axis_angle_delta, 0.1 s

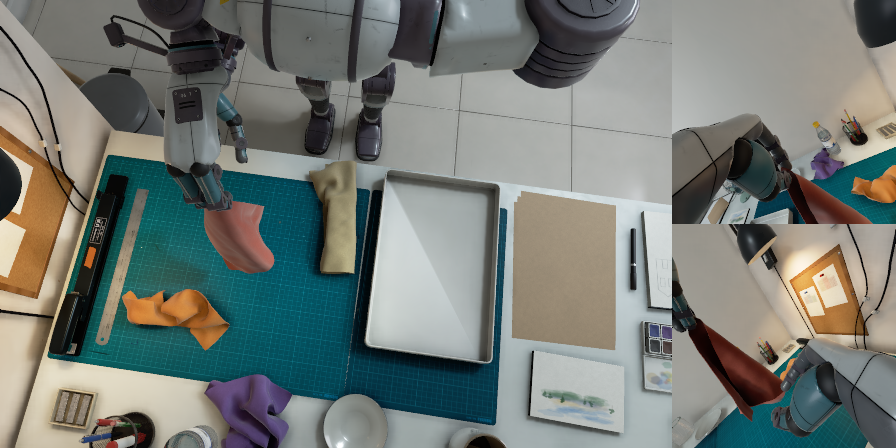R 573 -168 186, 70 54 -47, 62 -79 1, 16, tips 22 33 153, 23 84 155, 9 55 93. L 702 -121 381, 29 15 -95, -93 -20 -31, 0, tips 20 -52 151, 30 -70 154, 6 -67 153. Base. Camera 924 78 1038, -29 -3 -96, -14 99 1

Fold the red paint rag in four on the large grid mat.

right position: 0.8 1.1 -0.3; rotation: 0.19 -0.22 -0.96 3.1; gripper: 1.5; thumb: 0.0 0.0 0.0; index: 0.0 -0.2 0.0; middle: 0.0 0.0 0.1
left position: 0.0 0.0 0.0; thumb: 0.2 -0.5 -0.2; index: 0.0 0.5 -0.2; middle: 0.0 0.0 0.0
base: 0.0 0.0 0.0
